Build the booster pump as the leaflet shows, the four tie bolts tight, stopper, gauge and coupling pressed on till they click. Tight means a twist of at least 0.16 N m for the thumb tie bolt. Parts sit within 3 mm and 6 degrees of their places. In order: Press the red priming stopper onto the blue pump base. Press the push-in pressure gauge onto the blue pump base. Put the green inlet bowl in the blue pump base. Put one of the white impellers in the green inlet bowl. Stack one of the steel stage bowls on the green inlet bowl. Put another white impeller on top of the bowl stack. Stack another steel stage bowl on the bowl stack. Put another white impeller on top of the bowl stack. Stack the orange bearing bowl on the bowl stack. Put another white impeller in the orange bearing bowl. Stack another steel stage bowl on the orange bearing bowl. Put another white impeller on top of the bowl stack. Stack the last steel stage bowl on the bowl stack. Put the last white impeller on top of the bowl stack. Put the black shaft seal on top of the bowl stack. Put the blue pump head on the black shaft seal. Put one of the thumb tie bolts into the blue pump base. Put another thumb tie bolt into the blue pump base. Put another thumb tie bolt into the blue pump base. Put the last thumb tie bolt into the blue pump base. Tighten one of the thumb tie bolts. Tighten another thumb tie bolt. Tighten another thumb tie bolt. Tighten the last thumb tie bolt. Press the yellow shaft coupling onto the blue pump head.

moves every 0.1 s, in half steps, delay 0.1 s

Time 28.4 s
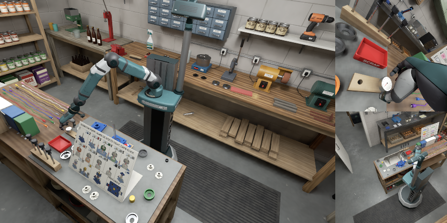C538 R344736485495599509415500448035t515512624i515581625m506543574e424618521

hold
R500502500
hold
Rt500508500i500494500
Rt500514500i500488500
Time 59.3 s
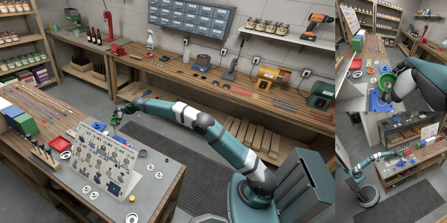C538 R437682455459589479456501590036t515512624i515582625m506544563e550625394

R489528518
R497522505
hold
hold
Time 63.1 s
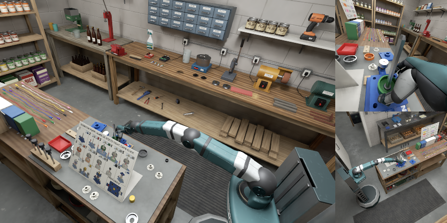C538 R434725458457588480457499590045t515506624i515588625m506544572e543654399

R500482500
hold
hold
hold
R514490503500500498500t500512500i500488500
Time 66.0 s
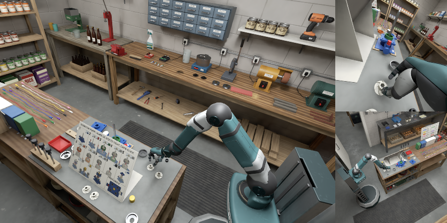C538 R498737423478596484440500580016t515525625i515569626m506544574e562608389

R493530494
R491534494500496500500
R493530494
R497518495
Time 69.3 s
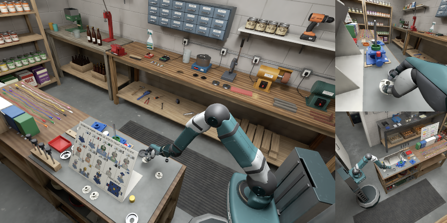C538 R487729427447583481466500594008t515530624i515561626m507544565e561609390

R427430544503496497500
R427430544503496497500m500501499
R427428544501496496500
R427430544501496496500
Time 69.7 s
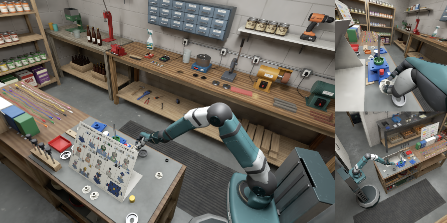C538 R471714437450584480463500593008t515530624i515561626m507544564e562607389

R427430546503496497500
R429430546503496497500
R429430544503496497500
R427430544503496497500
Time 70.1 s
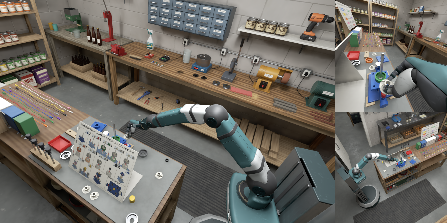C538 R456699446454586480460500592008t515530624i515561626m507545563e559611390

R427432544503496497500
R432442543
R437454540502498499500
R454484528
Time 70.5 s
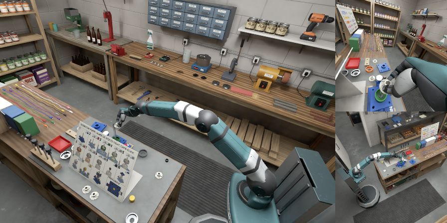C538 R441685455457588479458500591008t515530624i515561626m507545563e552623394

R478518513
R493522504501500502500
R498510501
hold
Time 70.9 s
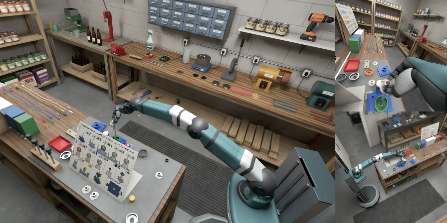C538 R435686458458588480457500590008t515530624i515561626m507545563e547635397

hold
hold
R502502500
R501508502
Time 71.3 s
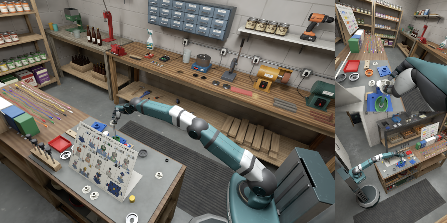C538 R435686458457588480457500590008t515530624i515561626m507545563e547636397

R500510502
R500512502
R500510500
R500510500
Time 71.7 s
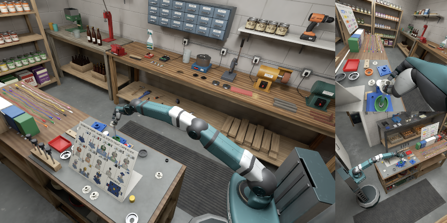C538 R435689459457588480457500590008t515530624i515561626m507545563e547636397

R500510500
R500512500
R500512500
R500510500
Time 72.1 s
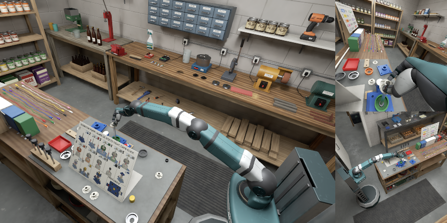C538 R435691459457588480457500590008t515530624i515561626m507545563e547637398

hold
hold
hold
R502520500
R502542500
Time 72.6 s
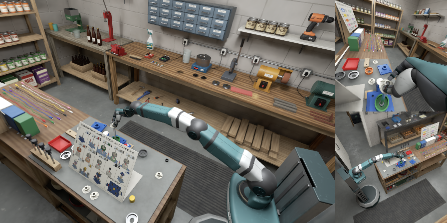C538 R435692459457588480457500590008t515530624i515561626m507545563e547637398

R500564500
R500574500
R500578500
R500580500
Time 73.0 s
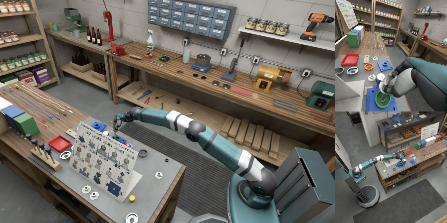C538 R435704459457588480457500590008t516530624i515561626m507545563e545641398

R500576502
R501568502
R502550500
R500532500
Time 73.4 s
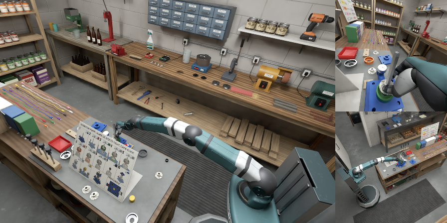C538 R435720459458588480457500590008t516530624i515561626m507545563e544650399

R500520500
R500514500
hold
hold
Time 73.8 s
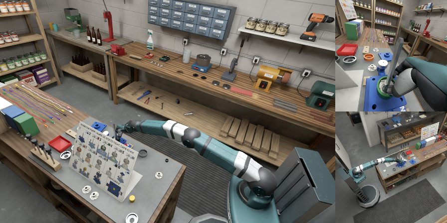C538 R435726459457588480457500590008t516530624i515561626m507545563e543654400

hold
Rt500504499i500495499
Rt501500500i500499500
Rt500498500i500502500
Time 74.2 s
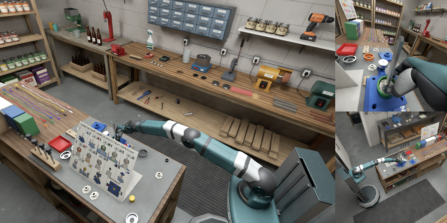C538 R435726459457588480457500590009t516530624i515562626m507545563e543654400

Rt500496500i500504500
Rt500496500i500504500
Ri500504500m500500501
Rt499500500m500501503
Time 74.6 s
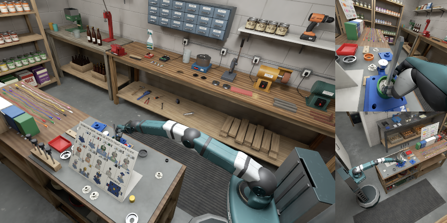C538 R435726459457588480457500590015t516526625i515566626m507545563e543654400

Rt500501500m500501504
R500492500m500500502
R500478500m500500502
R502468500m500497505
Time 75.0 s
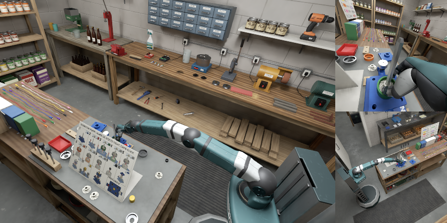C538 R435725459457588480457500590016t516526625i515568626m507546566e543653400

R502466500i500499500m500498505
R500476502m500500502
Ri500499499m500500502
R500498500
